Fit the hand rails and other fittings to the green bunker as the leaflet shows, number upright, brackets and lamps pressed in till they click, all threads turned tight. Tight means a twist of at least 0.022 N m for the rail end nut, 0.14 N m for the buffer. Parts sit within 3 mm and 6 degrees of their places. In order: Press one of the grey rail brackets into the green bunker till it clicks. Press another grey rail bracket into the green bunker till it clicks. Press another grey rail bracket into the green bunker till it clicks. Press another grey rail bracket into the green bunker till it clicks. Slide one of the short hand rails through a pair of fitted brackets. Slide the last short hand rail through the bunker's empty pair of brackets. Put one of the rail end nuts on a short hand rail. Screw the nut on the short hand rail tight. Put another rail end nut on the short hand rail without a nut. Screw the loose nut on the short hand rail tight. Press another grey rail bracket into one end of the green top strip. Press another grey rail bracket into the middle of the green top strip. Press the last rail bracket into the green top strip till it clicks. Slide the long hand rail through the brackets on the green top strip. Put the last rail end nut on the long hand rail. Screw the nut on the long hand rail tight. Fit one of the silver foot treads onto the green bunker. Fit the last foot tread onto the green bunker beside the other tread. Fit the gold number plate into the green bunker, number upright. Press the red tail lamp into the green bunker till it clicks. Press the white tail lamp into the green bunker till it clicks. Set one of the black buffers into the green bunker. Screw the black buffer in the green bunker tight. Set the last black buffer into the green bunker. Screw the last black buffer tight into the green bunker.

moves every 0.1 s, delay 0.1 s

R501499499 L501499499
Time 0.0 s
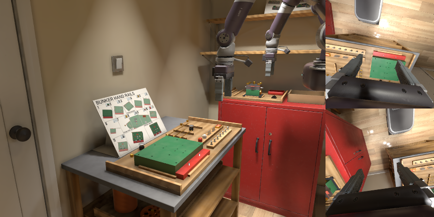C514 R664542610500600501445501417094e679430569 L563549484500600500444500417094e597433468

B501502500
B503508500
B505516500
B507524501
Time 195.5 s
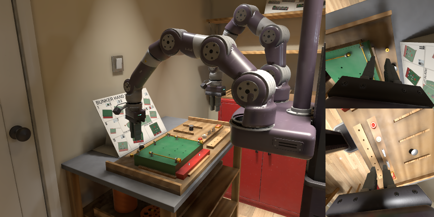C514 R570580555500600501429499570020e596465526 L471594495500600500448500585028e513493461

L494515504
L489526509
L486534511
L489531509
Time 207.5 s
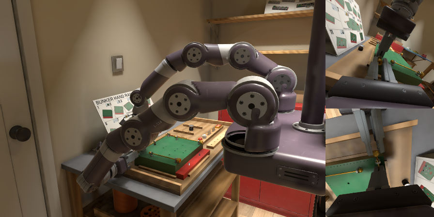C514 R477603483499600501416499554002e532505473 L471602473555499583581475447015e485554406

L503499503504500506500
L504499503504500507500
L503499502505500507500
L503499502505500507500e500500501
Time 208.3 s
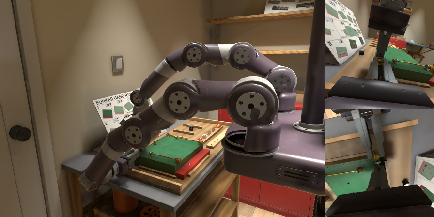C514 R477603483499600501416499554002e532504473 L472602475555499584584498445015e485554407

hold
hold
R501501499 L502499501
R501502499 L502499500500500500510
L502499500500500500504
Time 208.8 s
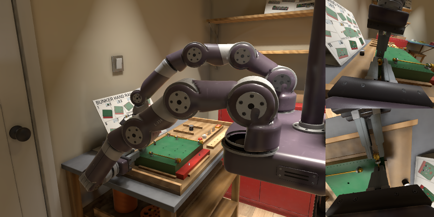C514 R477603483499600501416499554002e532504473 L473602475555500584584500445015e486554407

hold
L500498500
hold
L501494500
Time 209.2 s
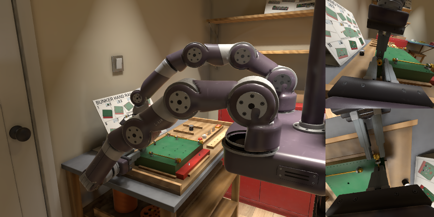C514 R477603483499600501416499554002e532505473 L473602475555500584584500445019e486554407

L502490501
L500492502
L499498502
L499509502
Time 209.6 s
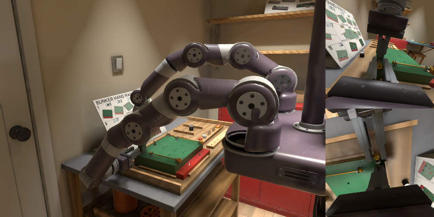C514 R477603483499600501416499554002e532505473 L472600476555500584584500445019e485551407

L500518501
L503514498
L506503496
L506489497
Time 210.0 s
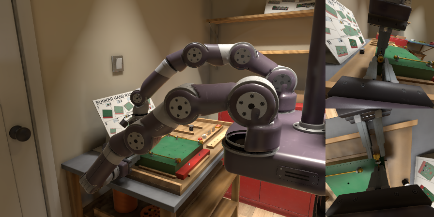C514 R477603483499600501416499554002e532505473 L473605475555499583583500445019e486558407

L503481499
L500485501
L497495503
L497508503
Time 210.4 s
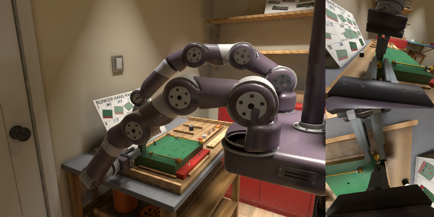C514 R477603483499600501416499554002e532505473 L473600475554500584584500446019e485551407

L500517501
L503513499
L506503496
L506489497
